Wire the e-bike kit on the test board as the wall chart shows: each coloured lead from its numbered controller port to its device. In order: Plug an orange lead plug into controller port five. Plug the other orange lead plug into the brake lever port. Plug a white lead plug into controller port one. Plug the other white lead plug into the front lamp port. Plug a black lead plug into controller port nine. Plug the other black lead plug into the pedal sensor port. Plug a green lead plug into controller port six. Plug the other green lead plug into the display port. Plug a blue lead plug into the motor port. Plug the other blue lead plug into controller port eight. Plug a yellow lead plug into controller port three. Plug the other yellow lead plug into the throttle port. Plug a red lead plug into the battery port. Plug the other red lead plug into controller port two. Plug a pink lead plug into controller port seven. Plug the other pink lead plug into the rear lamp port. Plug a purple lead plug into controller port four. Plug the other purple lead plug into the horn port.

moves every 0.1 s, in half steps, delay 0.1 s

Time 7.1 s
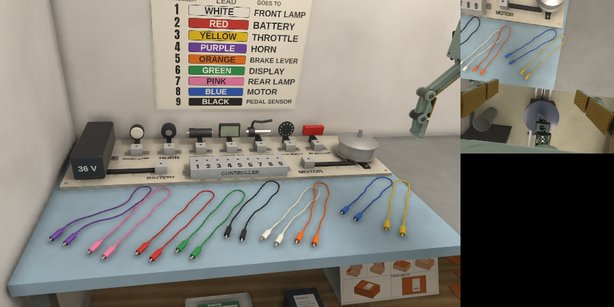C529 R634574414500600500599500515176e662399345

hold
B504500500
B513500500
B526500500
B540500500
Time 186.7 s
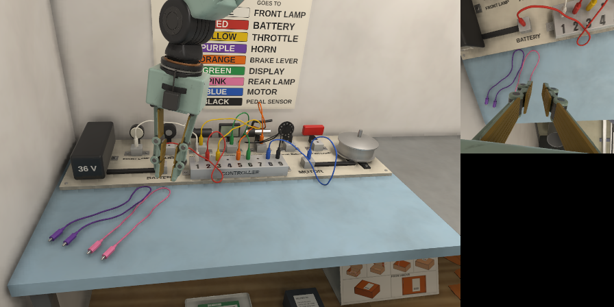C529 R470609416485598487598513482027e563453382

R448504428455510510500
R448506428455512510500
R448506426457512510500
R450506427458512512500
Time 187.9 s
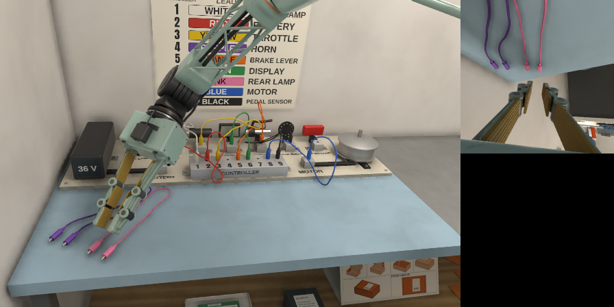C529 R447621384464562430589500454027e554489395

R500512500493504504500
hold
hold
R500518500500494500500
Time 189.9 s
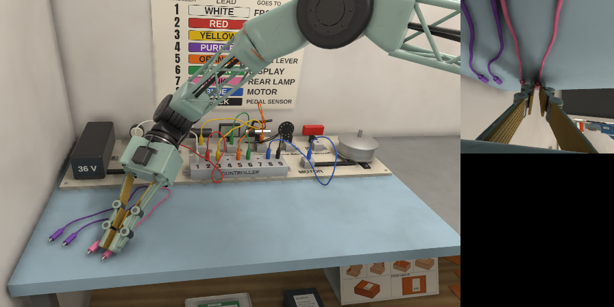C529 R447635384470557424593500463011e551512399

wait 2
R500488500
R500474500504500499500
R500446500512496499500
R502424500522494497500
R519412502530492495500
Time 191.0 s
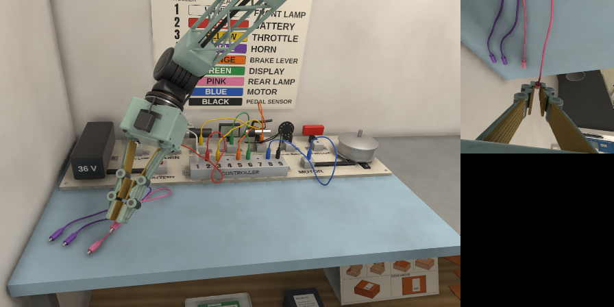C529 R457613386473575439594508468011e559471390

R606484523531488491500
R610490524531488491500
R610492522533488490500
R610494522533490490500
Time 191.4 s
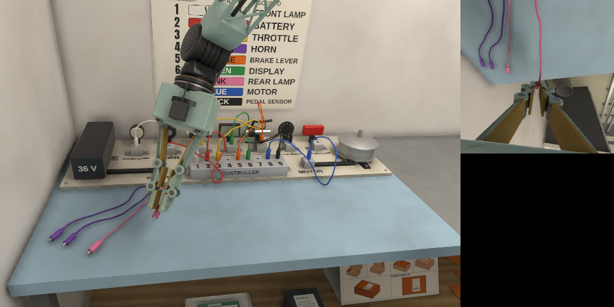C529 R479610391478586454596512476011e569450386

R608492522533490490500
R608492524533490490500
R608492524530490489500
R607494529530490489500
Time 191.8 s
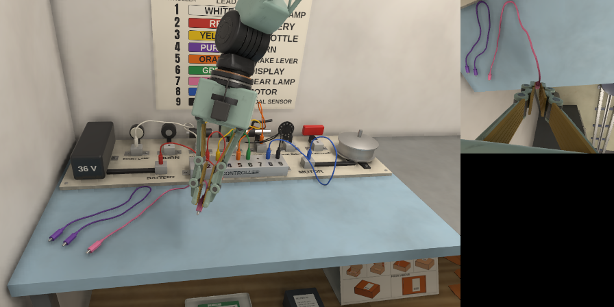C529 R501608395482594472598514483011e579433381

R603492536531490491500
R594490550533492490500
R581486566533492490500
R560486583533492490500
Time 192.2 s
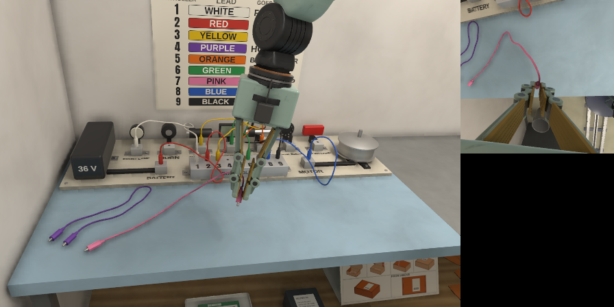C529 R521606404485599491599514492011e588422378

R542484595531492491500
R526484597531494491500
R519484598531494493500
R515484593532494495500
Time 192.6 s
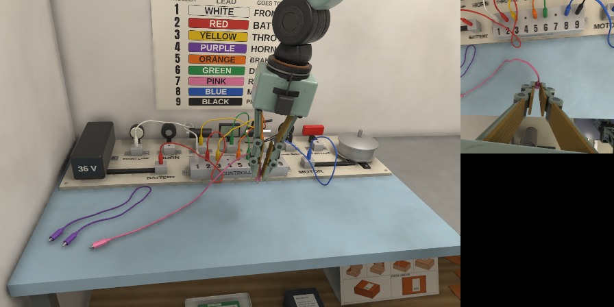C529 R529603420489599506599511499011e591420379

R512484589530494495500
R512486586530496495500
R509490584528496496500
R509494584528496498500
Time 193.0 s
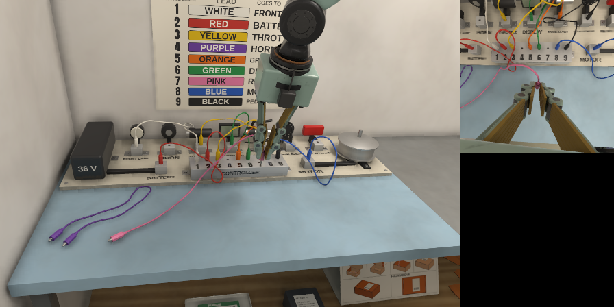C529 R532601438491597523600508505011e593420381

R507498583526494498500
R502504580526494498500
R500508578526496498500
R499520566526496496500
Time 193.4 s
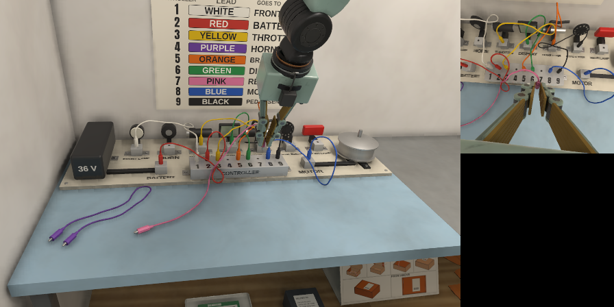C529 R534600454491592538599505510011e592423385

R500528553524496497500
R498536544524496499500
R497544530520496499500
R497556515516496500500
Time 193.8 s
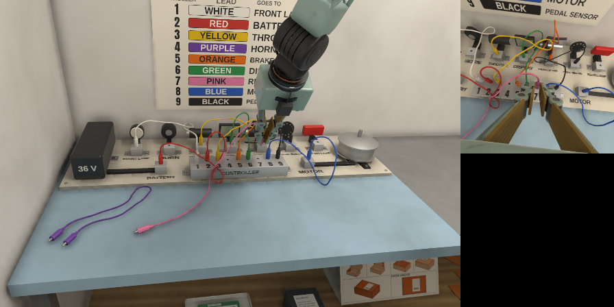C529 R535607466492585551599501514011e586432390

R497550505
R497538503506498501500
R500518500
R500508500
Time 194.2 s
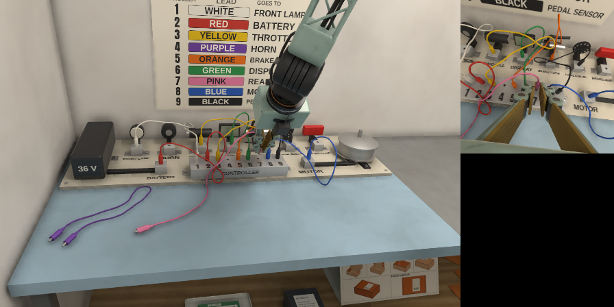C529 R534615467491582556599500516011e581438391

hold
hold
hold
hold
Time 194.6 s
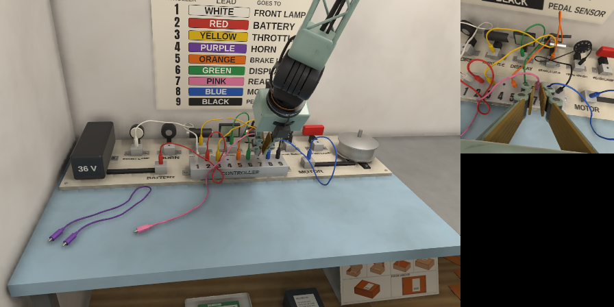C529 R534616467491582556599500516011e581439392

R500504500
R498510500502500500500
R498514500
R500516500
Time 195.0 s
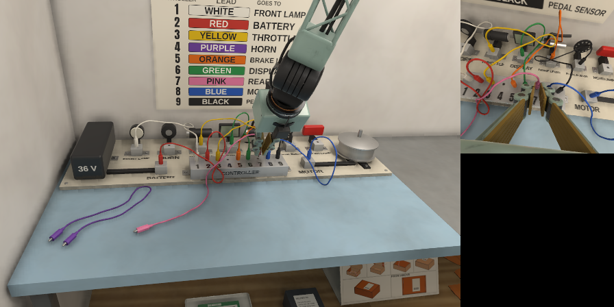C529 R534617468491582557599500516011e580440392

R500516500
R500518500500500502500
R500522500
R500524500
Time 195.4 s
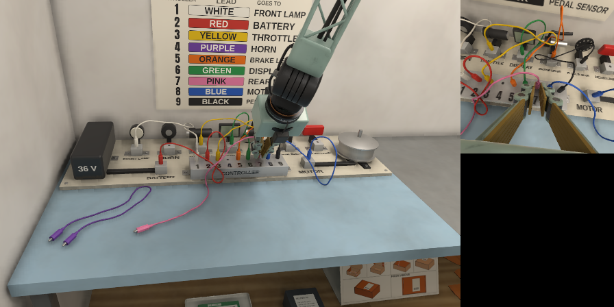C529 R534620467491581558599500516011e579442392

hold
hold
R500504500
R500498500
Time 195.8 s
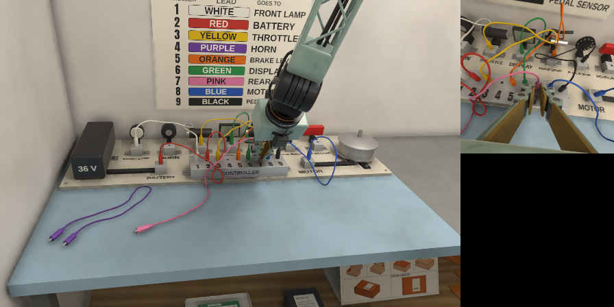C529 R534621468490580559599500516011e577444393

hold
R500498500
R500498500
hold
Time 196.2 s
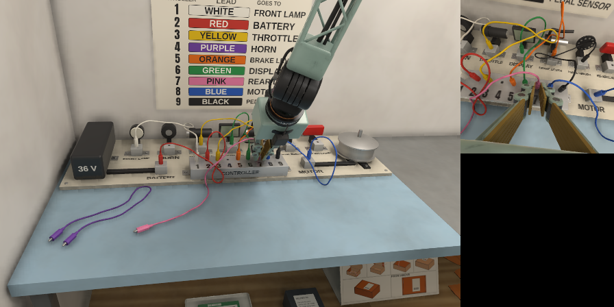C529 R534621468490581558599501516011e578443393

R500498500500502498510
R500498500500500502509
R500500500
hold
